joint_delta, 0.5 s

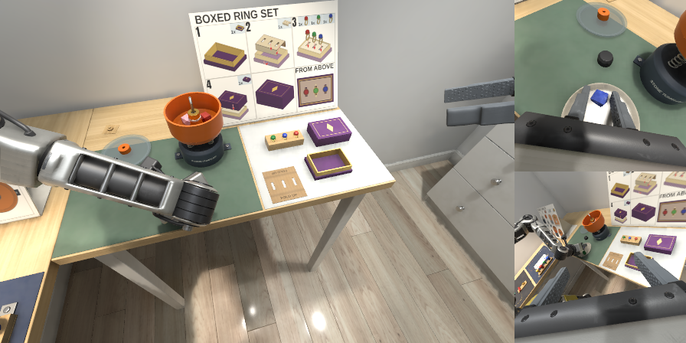R joints 13 45 25 118 -76 93 -15, 388 -266 292, 38 80 -46, 80 -54 -28, 110. L joints 76 29 -119 113 -149 100 141, 423 204 20, 55 50 -67, 68 -74 0, 35. Torso joints 469. Base. Camera 116 1 484, 62 1 -78, 1 -100 0

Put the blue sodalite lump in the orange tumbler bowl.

L500500500500500500500465 B500500500
